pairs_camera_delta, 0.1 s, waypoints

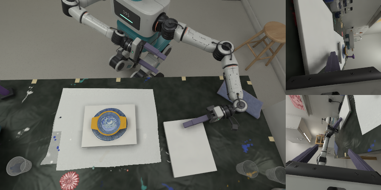R 86 -158 830, 83 55 -3, -19 34 92, 128. L 211 148 783, -92 36 14, -26 -32 -91, 0. Camera 809, 7 -42 -90

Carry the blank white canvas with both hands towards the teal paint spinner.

R: position x=+0 y=+0 z=+0 rotation rx=+0.0 ry=-0.4 rz=+0.2 | L: position x=+0 y=+0 z=+1 rotation rx=+0.1 ry=-0.1 rz=+0.1
